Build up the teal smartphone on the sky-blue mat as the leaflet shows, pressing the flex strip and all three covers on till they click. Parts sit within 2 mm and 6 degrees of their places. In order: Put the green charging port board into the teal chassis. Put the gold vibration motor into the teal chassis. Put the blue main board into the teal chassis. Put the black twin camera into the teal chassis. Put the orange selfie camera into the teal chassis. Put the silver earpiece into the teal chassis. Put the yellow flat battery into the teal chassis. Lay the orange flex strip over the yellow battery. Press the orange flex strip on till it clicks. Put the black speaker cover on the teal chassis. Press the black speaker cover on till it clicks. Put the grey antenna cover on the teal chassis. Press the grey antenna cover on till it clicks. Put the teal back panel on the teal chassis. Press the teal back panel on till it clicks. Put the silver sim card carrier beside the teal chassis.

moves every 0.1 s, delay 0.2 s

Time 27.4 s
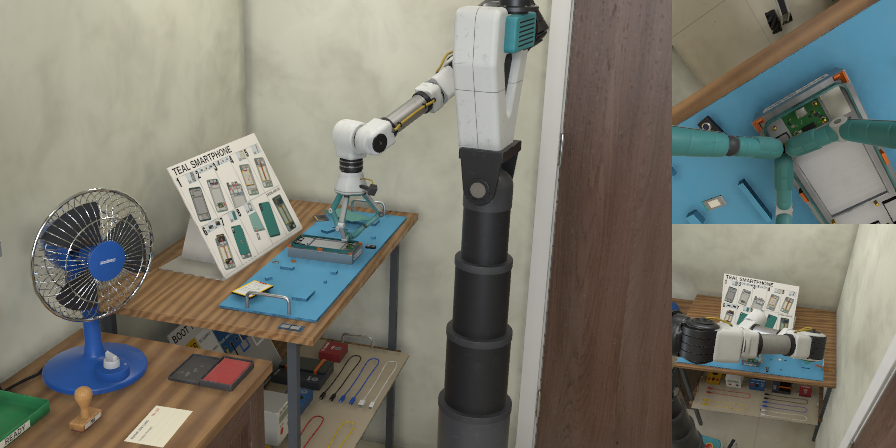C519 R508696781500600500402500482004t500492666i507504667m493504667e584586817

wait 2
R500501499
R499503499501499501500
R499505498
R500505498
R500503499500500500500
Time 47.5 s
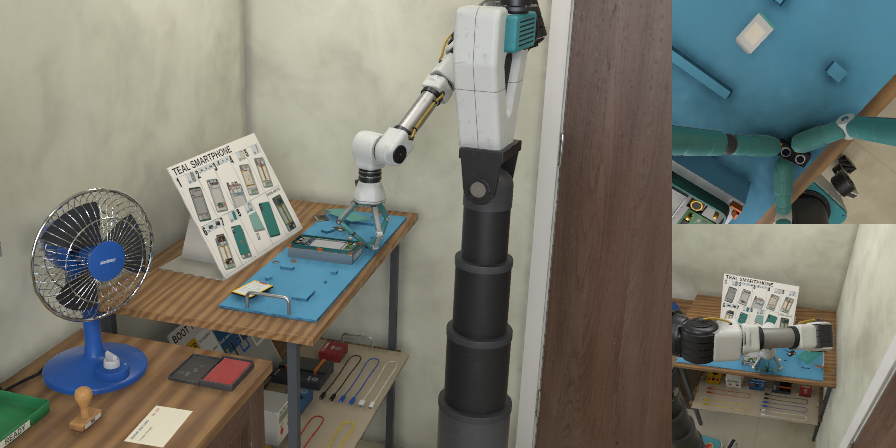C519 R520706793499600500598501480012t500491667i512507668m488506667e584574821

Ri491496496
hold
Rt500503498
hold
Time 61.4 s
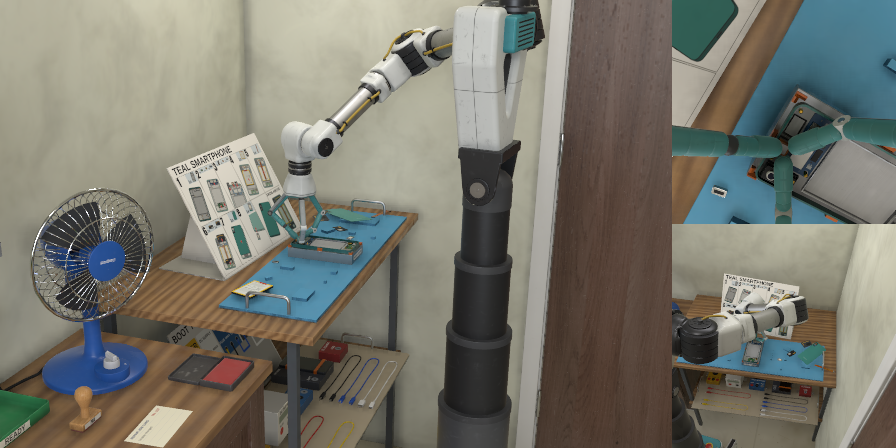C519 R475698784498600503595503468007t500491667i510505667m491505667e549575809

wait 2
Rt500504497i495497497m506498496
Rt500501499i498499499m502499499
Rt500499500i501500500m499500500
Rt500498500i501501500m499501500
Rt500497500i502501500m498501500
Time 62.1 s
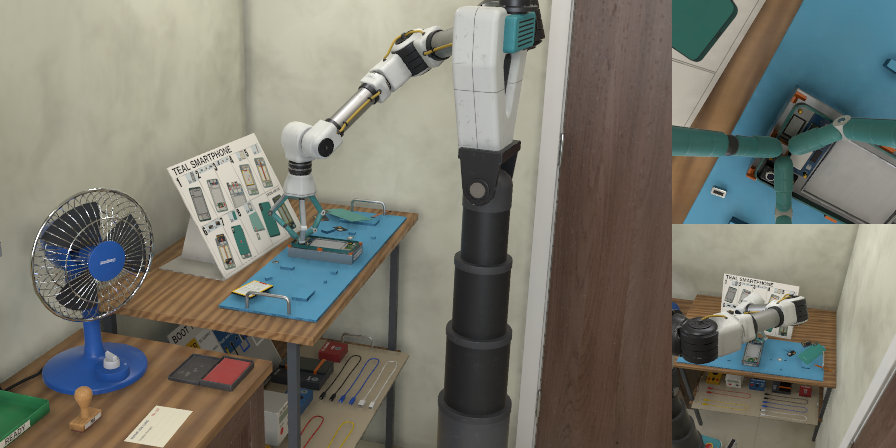C519 R475698785498600503595503468008t500491666i510505667m491505667e549576809

Rt500495500i504502500m496502500
Ri503501500m497502500
Rt500497501
hold
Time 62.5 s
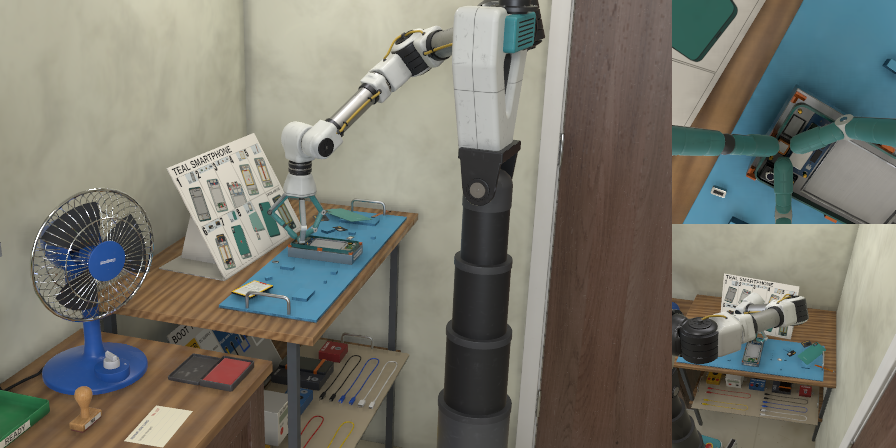C519 R475698785498600503595503468013t500488666i512506667m489506667e549576809

R500494499i500501500
R500489499
R500487499
R501488498
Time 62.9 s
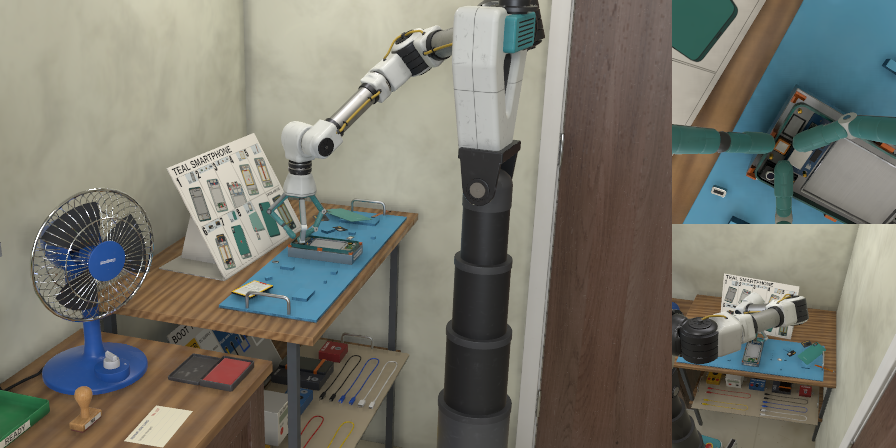C519 R475697785498600503595503468018t500485667i513508667m487507667e549575809

hold
hold
hold
hold
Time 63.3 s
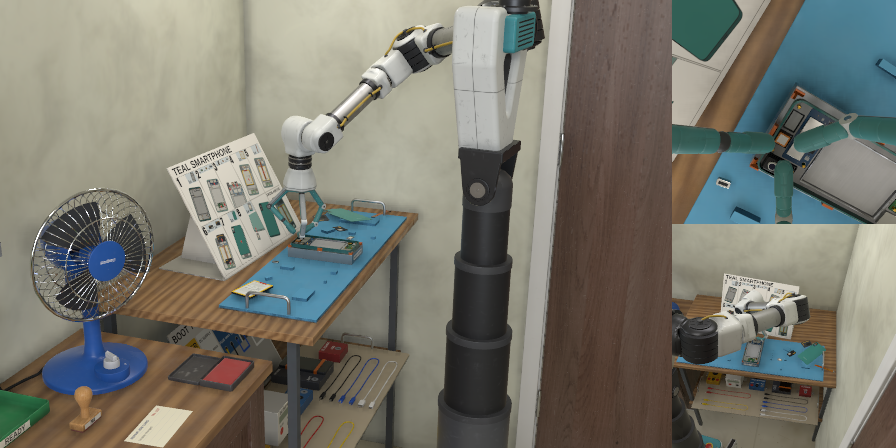C519 R475695784498600503595503468018t500485667i513508667m487507667e550574810

R499498498500505500500i499499500m501500500
R498499496500513500500
R496499493500526500500
R495499490500539500500
R492498487500552501500e493510493
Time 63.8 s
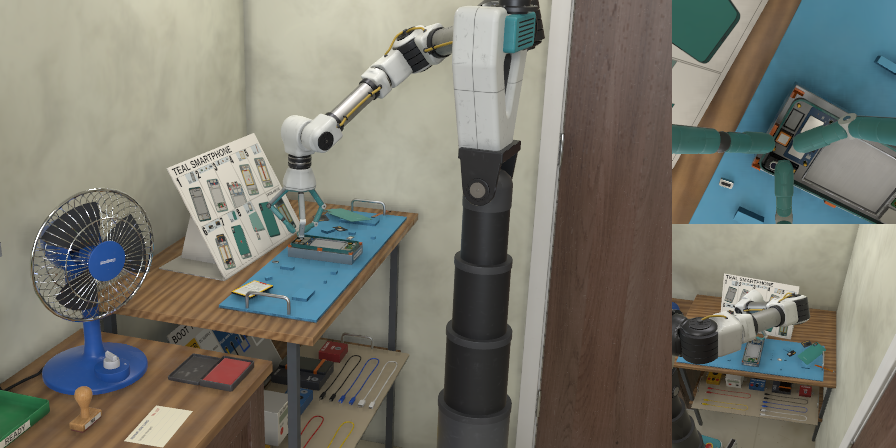C519 R475694784498600503593503463017t500485667i513507667m487507667e550574810

R491499484501562502500e493511492
R489499483501568502500
R489499483501571502500
R489499482501572503500
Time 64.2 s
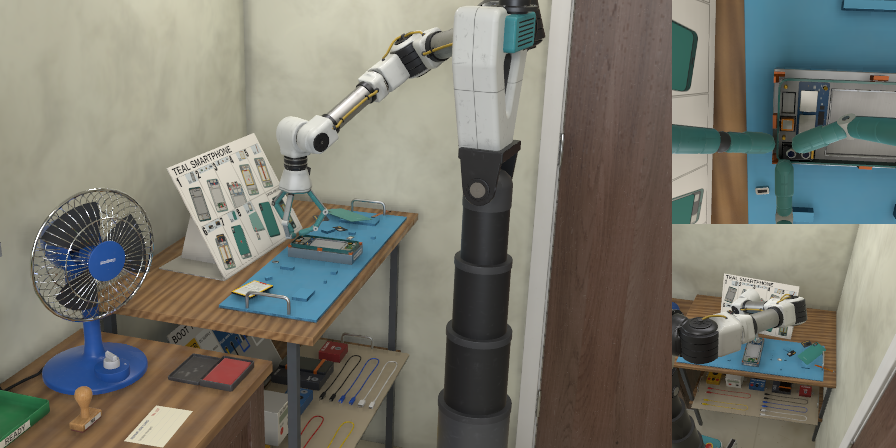C519 R472694781499600503561503421017t500485667i512507667m488507667e548577808

R488498482502572503500
R489499482502572503500e491517486
R488499482502572504500e490516486
R488499482503571504500
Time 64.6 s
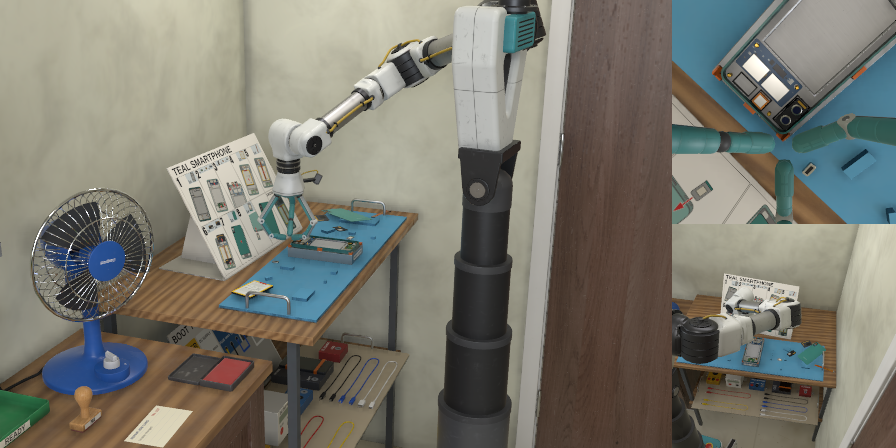C519 R469694775500600505484505401017t500485667i512507667m488507667e546583804

R489499482503571504500
R490499484503569505500
R491501484503564505500
R493508487502553505500e495517485
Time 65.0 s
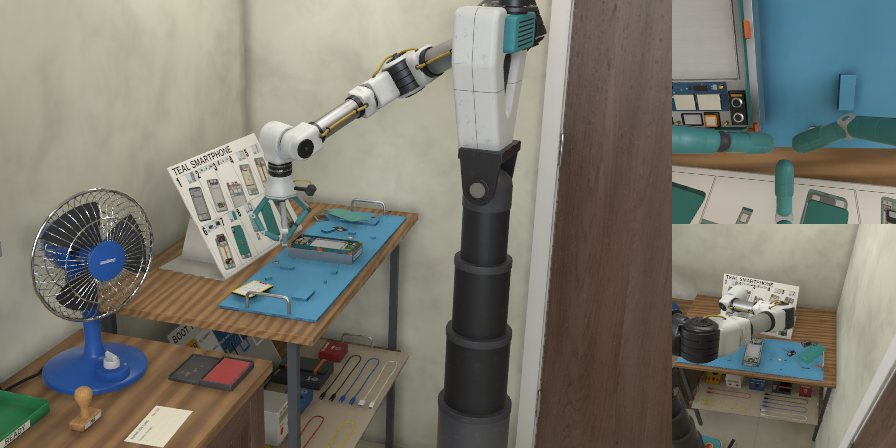C519 R465694770501600508417505445017t500485667i512507667m488507667e542589799

R494514490502540504500
R497517494501526502500
R498515496
R500510498
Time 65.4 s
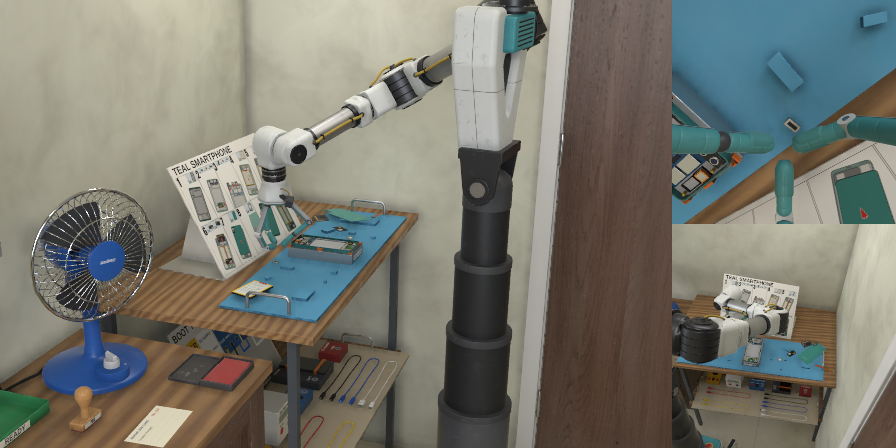C519 R462697766502600510400501506017t500485667i512507667m488507667e541595794

hold
hold
hold
hold
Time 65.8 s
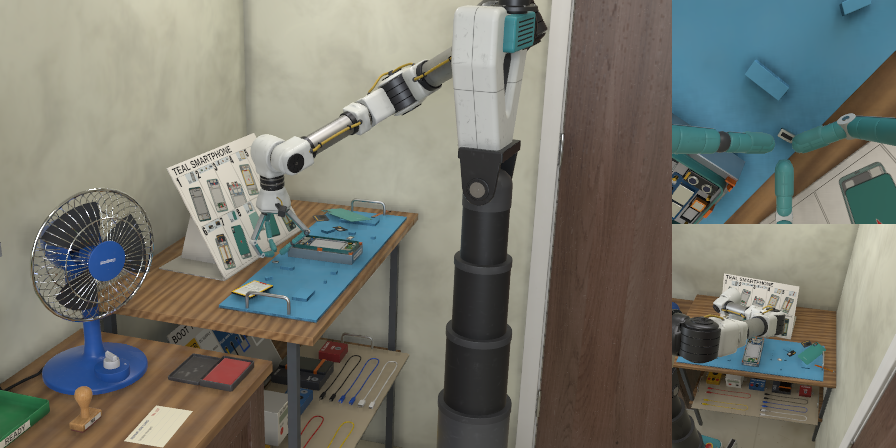C519 R462701765502600509402501518017t500485667i512507667m488507667e540598791

R500500499500501501500
R501502499498501501500
R501504499496501501500
R501505499495500501500
R501505499494500501500
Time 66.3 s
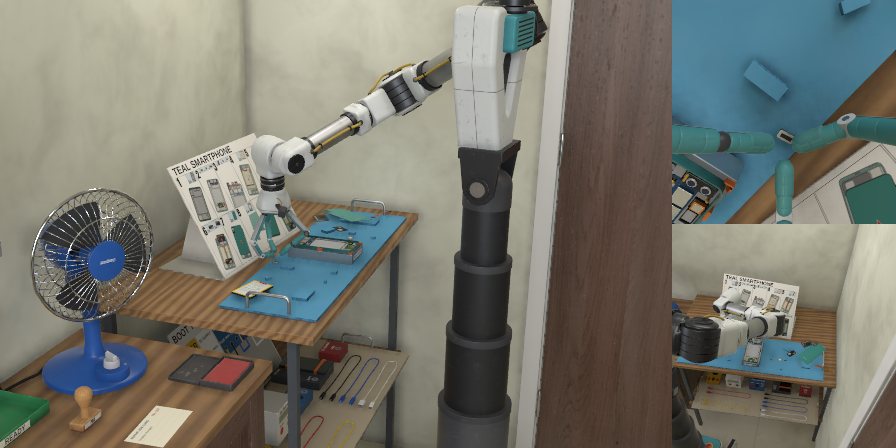C519 R461702765502600509402500519017t500485667i512507667m488507667e540598791

R500505498494501502500
R501505499
R501506499
R501506499499500500500
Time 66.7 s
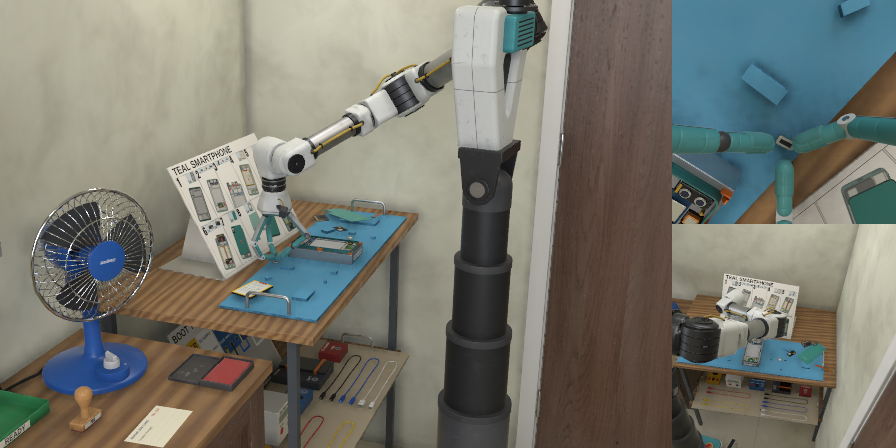C519 R461704765501600502402500519017t500485667i512507667m488507667e542599792

R500506499
R500504499
hold
hold
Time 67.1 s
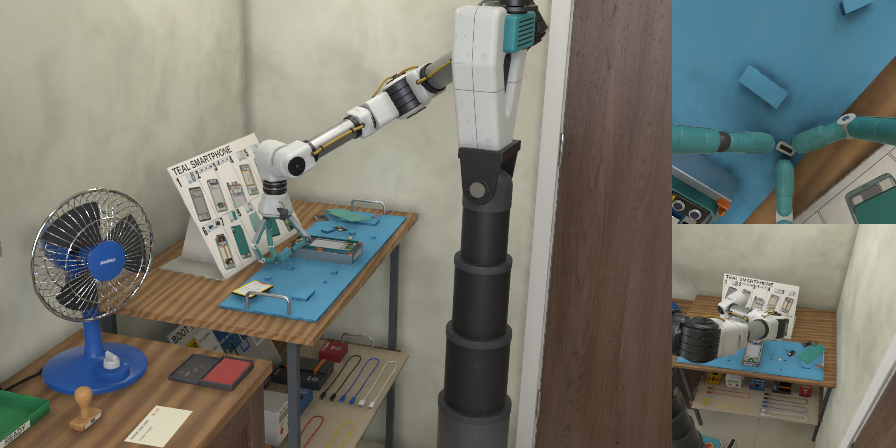C519 R461706765500600500402500520017t500485667i512507667m488507667e543600792

hold
Rt500505500i496498500m504497500
hold
Rt500505500i496498500m504497500
Rt500505500i500500501m501500500
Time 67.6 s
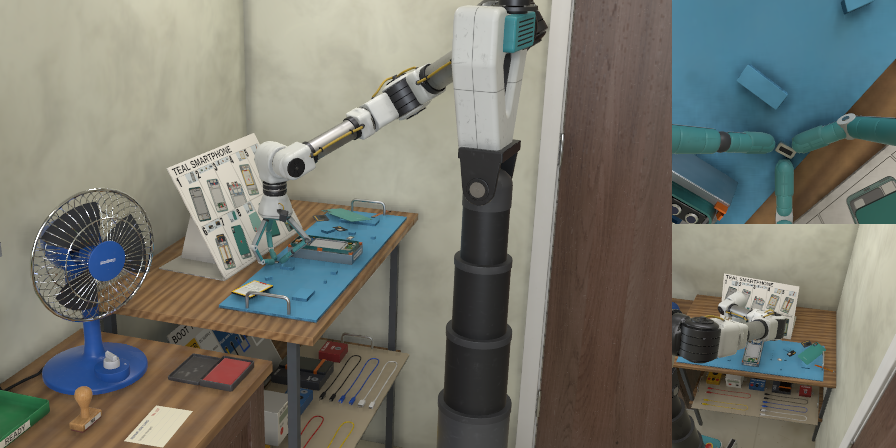C519 R461707765500600500402500519012t500488667i510506667m490506667e543600791

Rt500501499i498499498m503499498
Rt500502497i494497496m506497496
Rt500502497i492496495m508496495
Rt500503498i493497496m507497496
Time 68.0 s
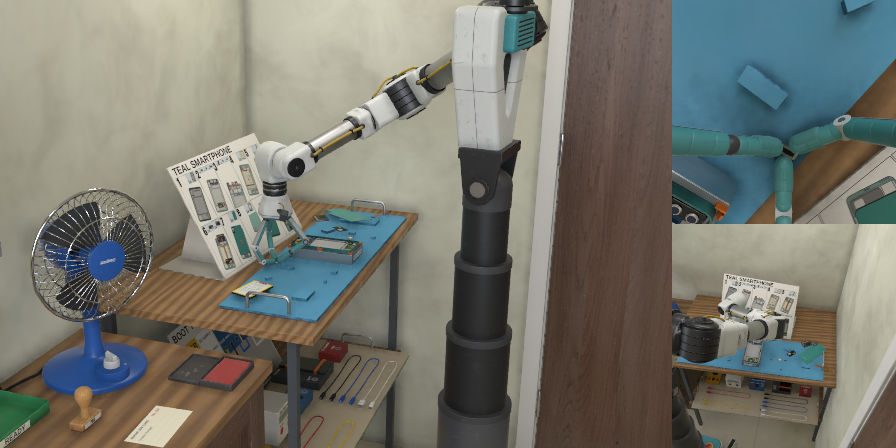C519 R461707765500600500402500519008t500492667i510506668m490505668e543600791

hold
hold
R501494498
R501487499500499500500
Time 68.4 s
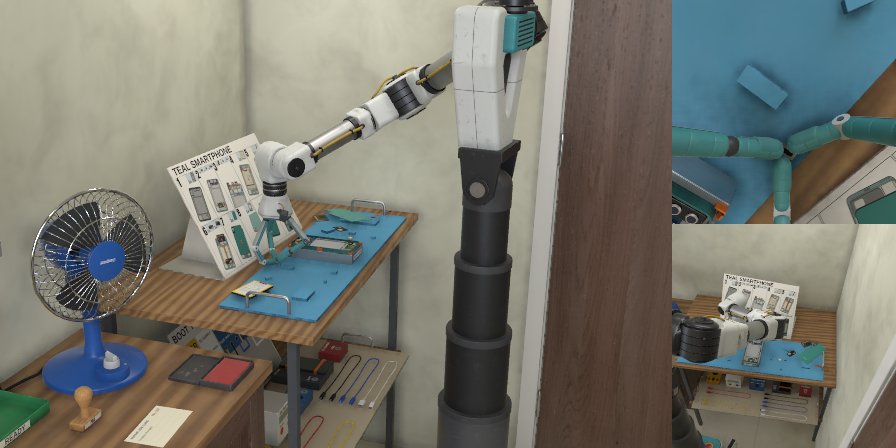C519 R461707765500600500402500519007t500493665i510504667m490503667e543600791

R502476502500495500500
R504468506500488500500
R508469513500477500500
R513476519500466500500e512478523
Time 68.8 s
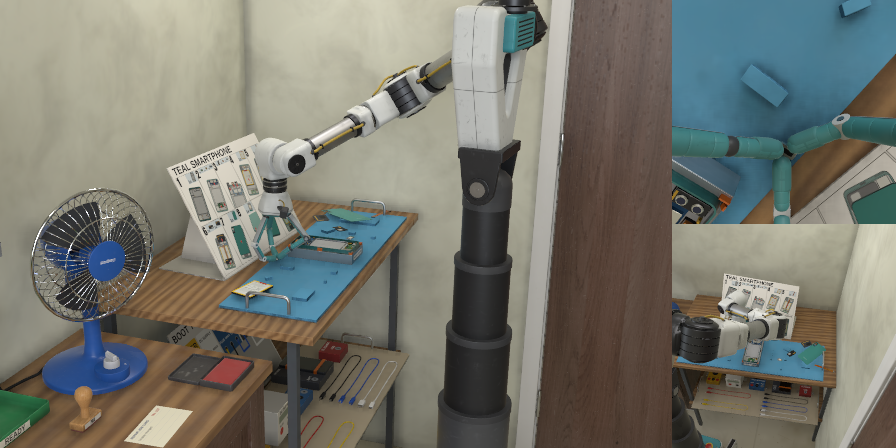C519 R462704765500600500402500518007t500493665i510504667m490503667e543599793

R518486526500454500500e515478524
R521493532500446500500e518478524
R523497535500441500500e520480523
R524498535500440499500e520481521
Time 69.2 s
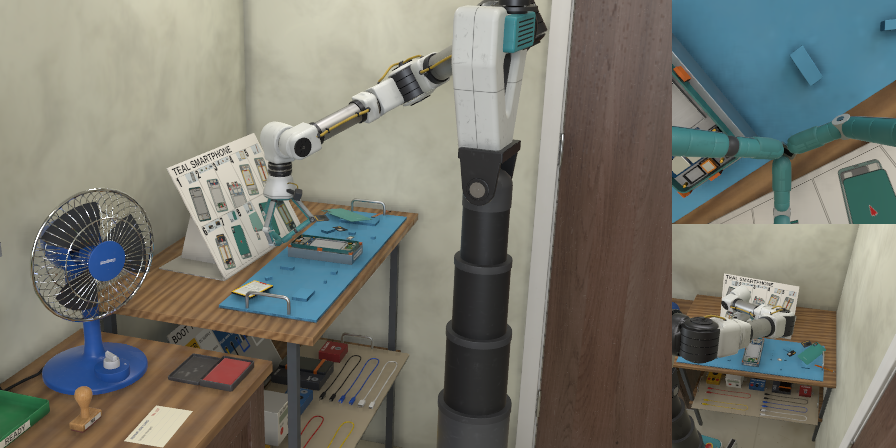C519 R466695772499600500403499476007t500493665i510504667m490503667e549590802

R522498533500444499500e518483518
R519498528500450500500e516486515
R514498521500461500500e513488511
R510499514500472500500
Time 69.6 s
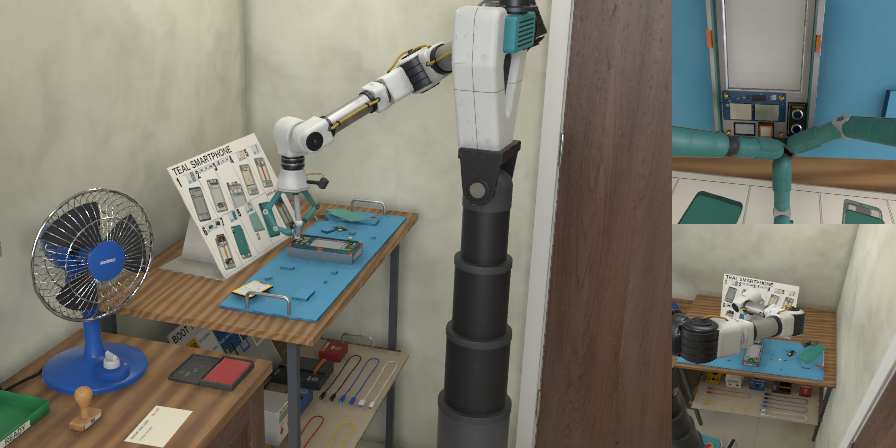C519 R472695783500600500433500426006t500493665i510504667m490503667e553586808

R506501508500483500500
R503503503
hold
hold
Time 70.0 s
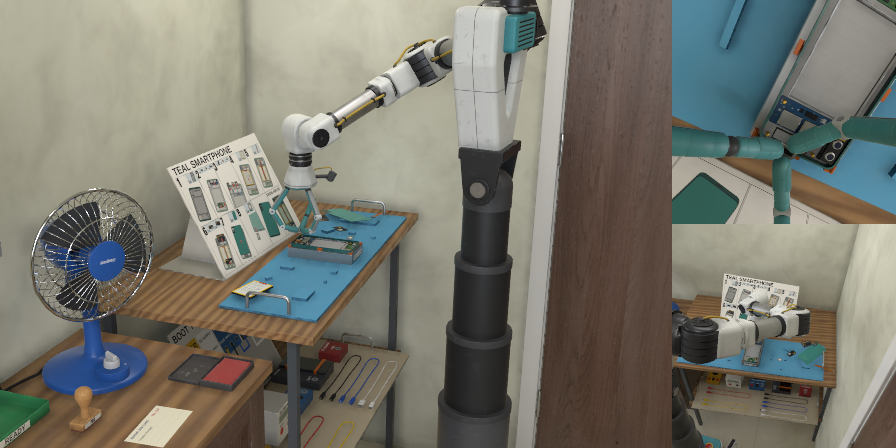C519 R476695789500600499465499406006t500493665i510504667m490503667e557583811

hold
hold
R500500499
R500501499500498499500
R500503499500497498500
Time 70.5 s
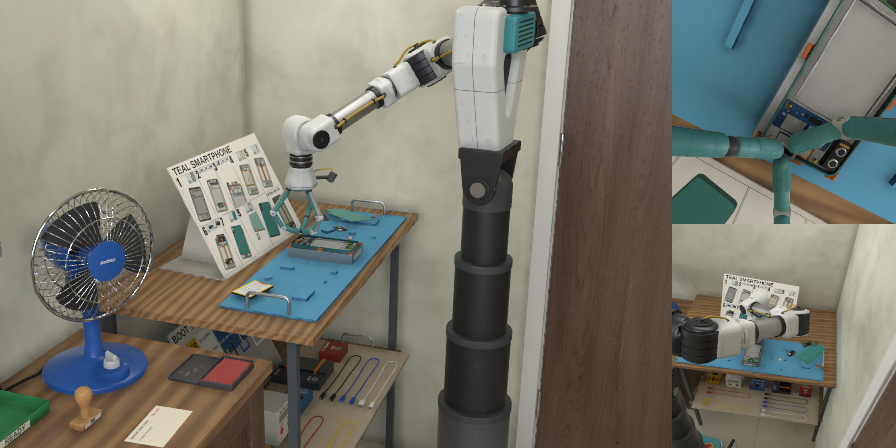C519 R476696789500600499467499406006t500493665i510504667m490503667e557583811

R500503499500496498500i492498496
R500503499500496499500
R501504499
hold
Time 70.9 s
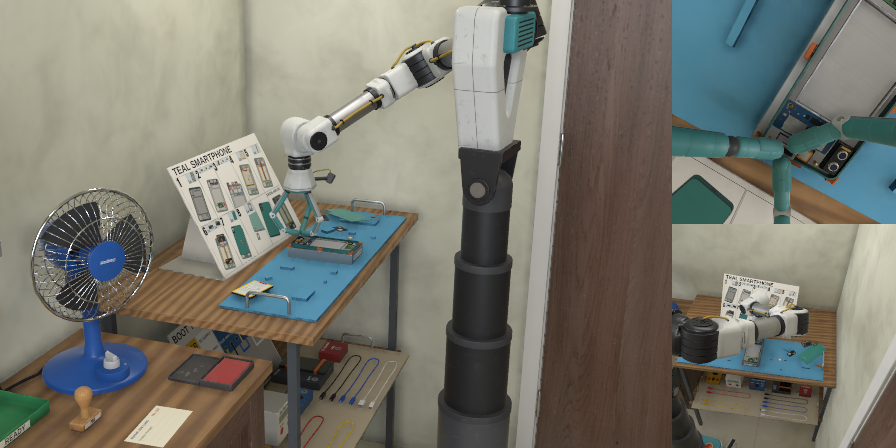C519 R476697789501600499470500404006t500493665i510504667m490503667e556583810

R501501499500500500500
hold
hold
Rt500501499i496499498m504499498
Rt500499500i499500500m501500500
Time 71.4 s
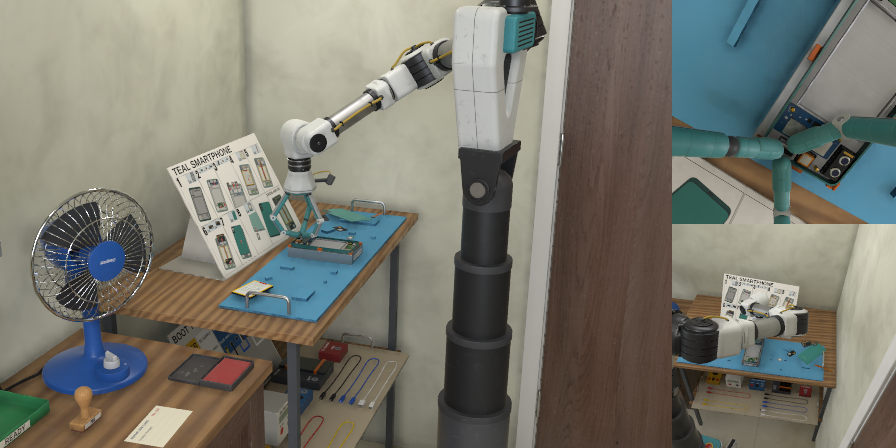C519 R476698789502600499472500404006t500493665i510504667m490503667e555584809

Ri501500500m499500500
Rt500498500i502501500m498501500
Rt500497500i503502500m497502500
Rt500496501i502502500m498502500
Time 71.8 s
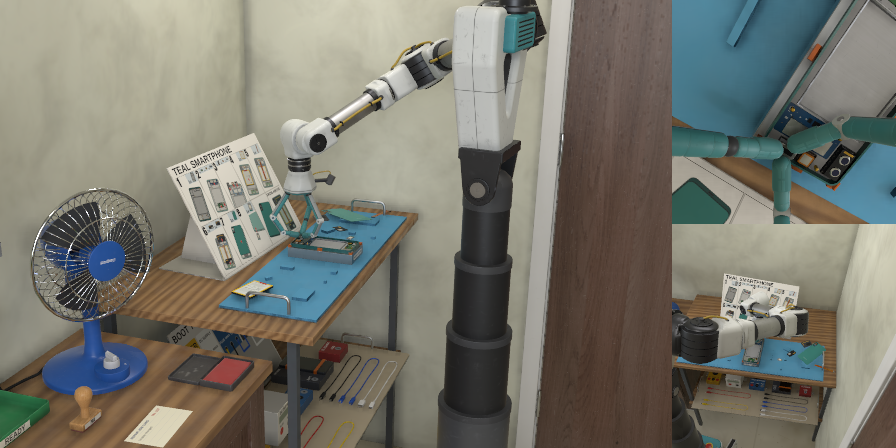C519 R476698789502600499472499404007t500492665i510504667m490503667e555584809

Rt500496502m499502500
Ri500501500m500502500
R500496498
R500491498t500499501
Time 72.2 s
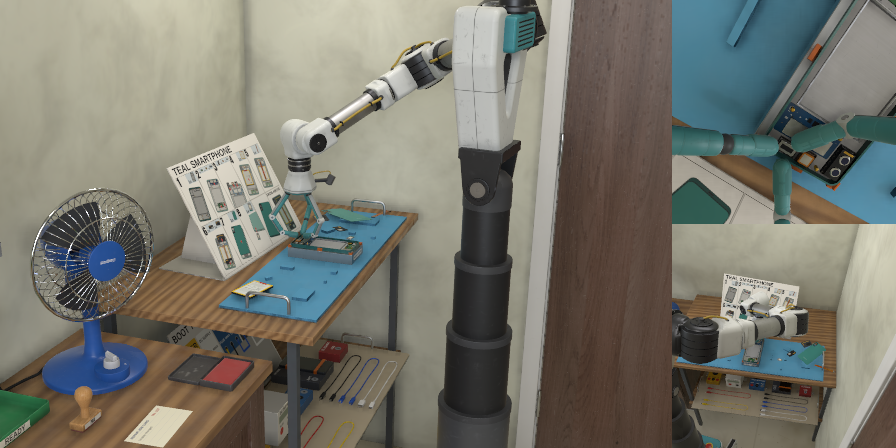C519 R476698789502600499472499404014t500488666i513506667m488506667e555584809

R500482499
R501471499
R501467499
R501471498
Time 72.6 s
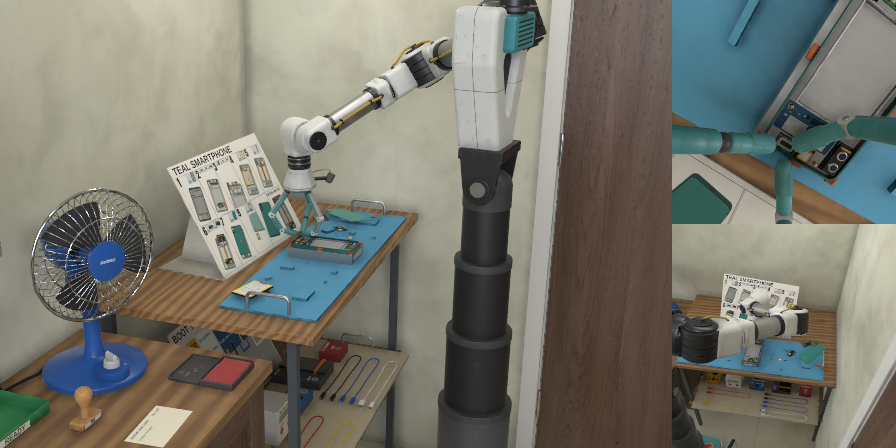C519 R476696789502600499472499404016t500486667i513507667m488507667e556583810

R501479499
hold
hold
hold
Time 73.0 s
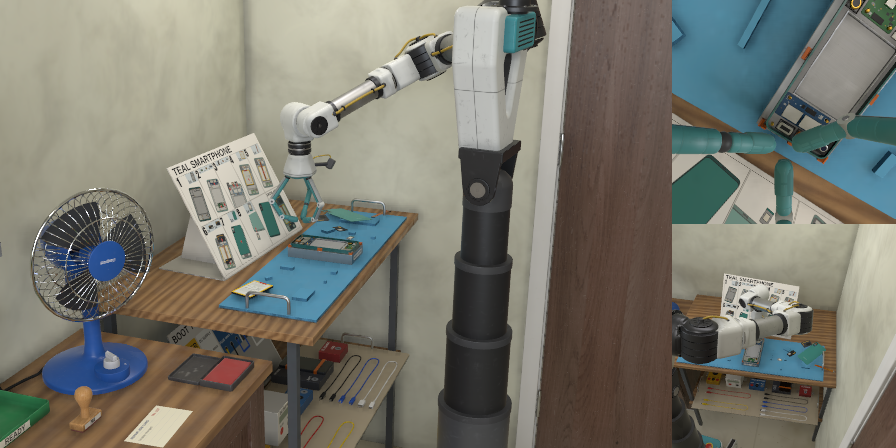C519 R476687789501600499472500404016t500486668i513507667m488507667e557579812

R500498498
hold
Ri500501501m499500501
Rt500490511i507505511m492505511
Rt500465527i529517527m471517527
Rt500438530i553531530m447531530
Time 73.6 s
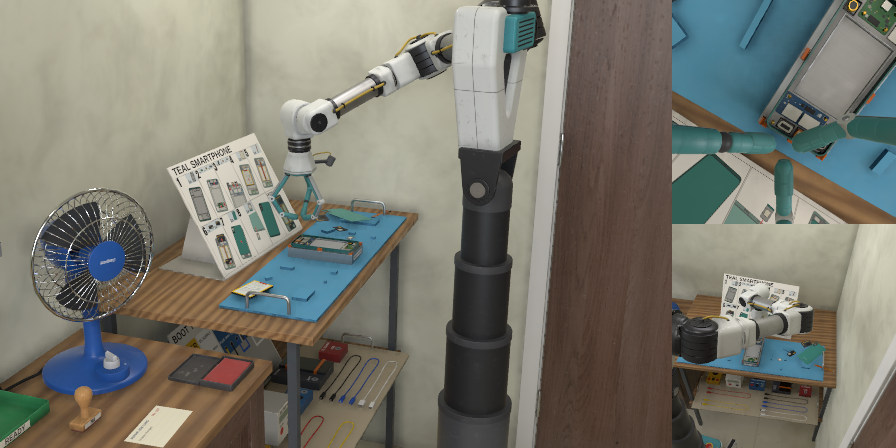C519 R476686789502600499472499404016t500486668i513507668m488507668e558578813

Rt500439518i558533518m442534518
Ri538522504
Rt500481498i517509498m483510498
Rt500492499
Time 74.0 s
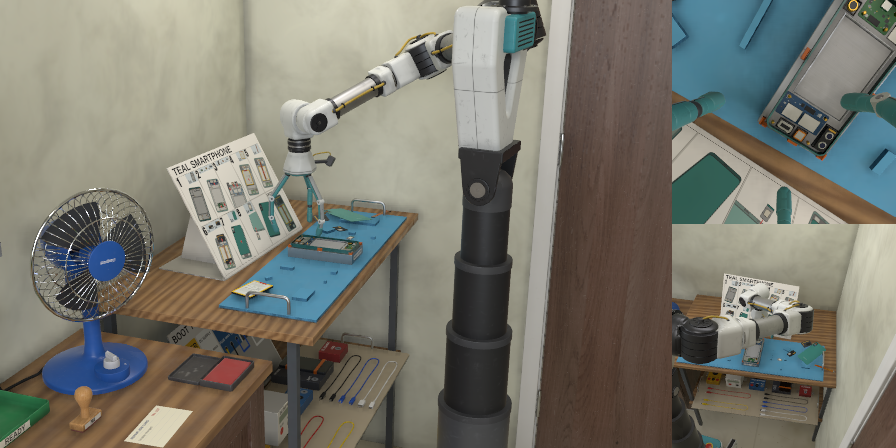C519 R476686789502600499472499404142t500422701i567539701m433539701e557578813

hold
Rt500504500i497499500m502498500
R499499495t500510500i492496500m508495500
R498499491500501500500t500511500i489494500m511494500
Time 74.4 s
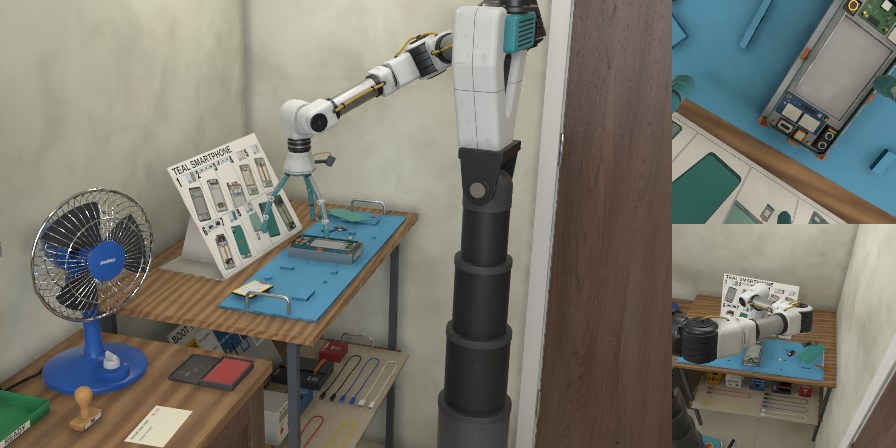C519 R476686789502600499472499404175t500404700i583548699m417548699e557578813

R495499482500502500500t500511500i490494500m510494500
R492498474500503500500t500511500i490494500m510494500
R489498465500505500500t500511500i490494500m510494500e482503490
R486499458501505500500t500511500i490494500m510494500
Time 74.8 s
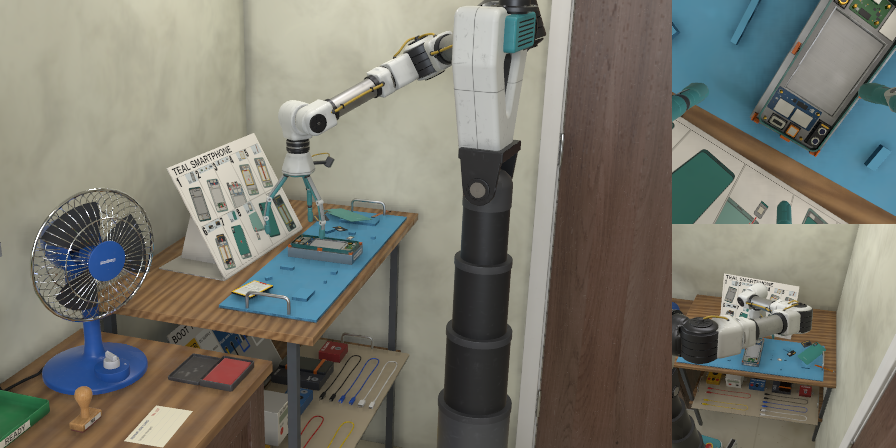C519 R475686786502600499471499404150t500419700i570540700m430541700e556579812

R485499454501506500500t500511500i490494500m510494500
R484499452501506500500t500511500i489494500m510494500
R484499451500506501500t500511500i489494500m510494500
R484499451500506501500t500511500i489494500m511494500
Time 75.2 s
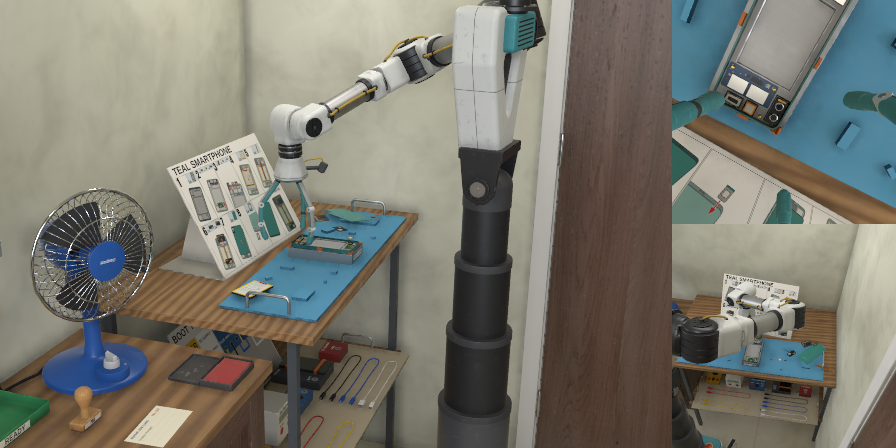C519 R470686771502600499464500407115t500436700i555532699m445532699e548581806

R484499451500506501500t500511500i490494500m511494500
R484498452500506500500t500511500i490494500m511494500e474506478
R484498452500506500500t500511500i496497500m509495500
R484498452500506500500t500505500i496497500m504498500
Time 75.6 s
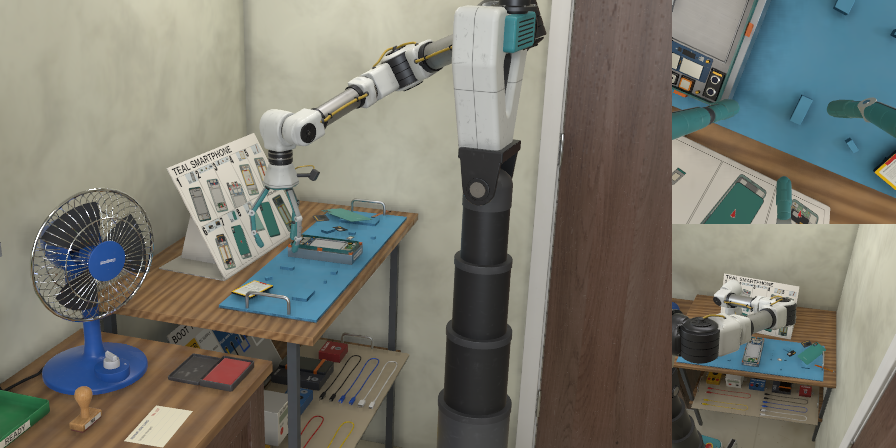C519 R466686757501600499458500409088t500449700i543525699m457525699e542584801

R485499451500506501500i498499500
R485499451501506501500t500505499i492495499m507496499
R485499451501506501500t500502500i498499500m501499500
R484499452500506501500t500504500i496498500m505497500
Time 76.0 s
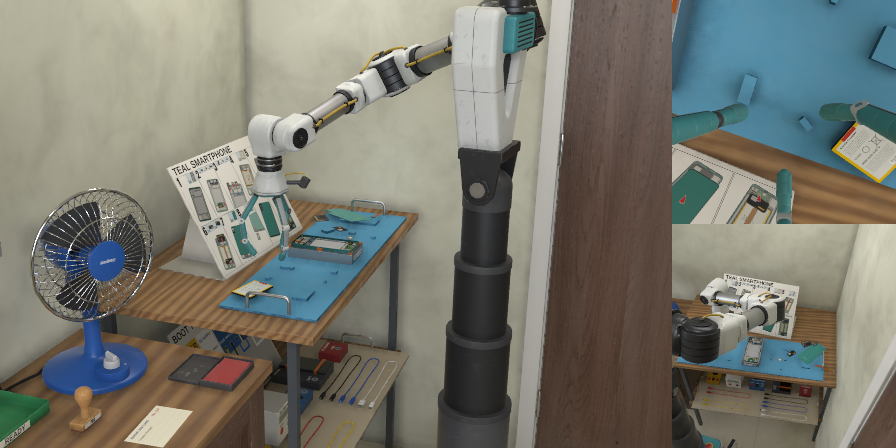C519 R460686741501600499452500412075t500456700i538522699m463522699e533586792

R485499454500505500500t500499500i502502500m497501500e478505469
R487500458500505500500i502501500m498501500e480504470
R489505465500504500500e484505473
R492511474500503501500
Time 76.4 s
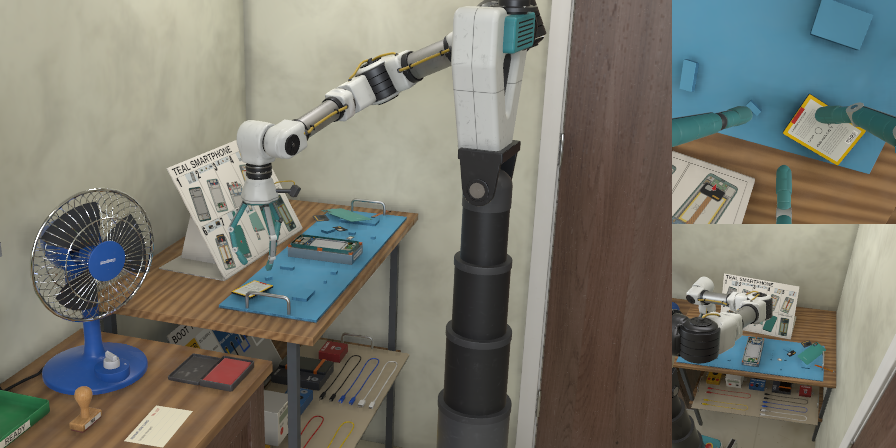C519 R455686726501600500447500416068t500459699i535520699m466520699e526589782

R495514483500502501500
R498514491
hold
hold
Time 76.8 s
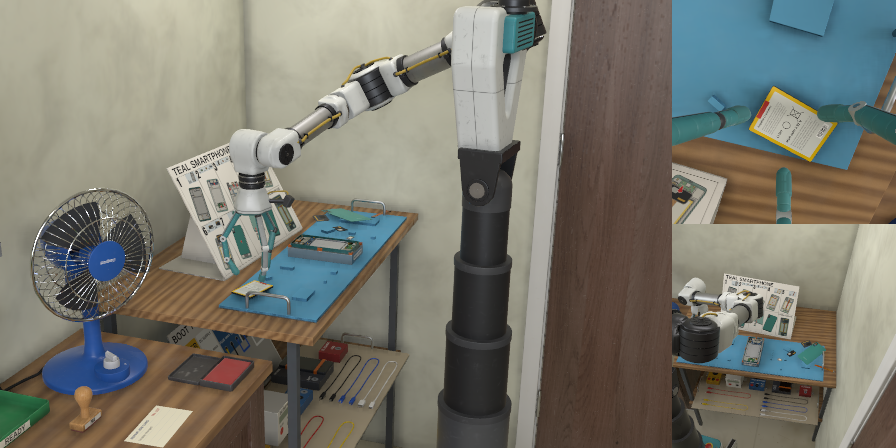C519 R452689717500600500444500417071t500458699i536521699m464520699e521591774

hold
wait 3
R501501499
R501503499
R501505499
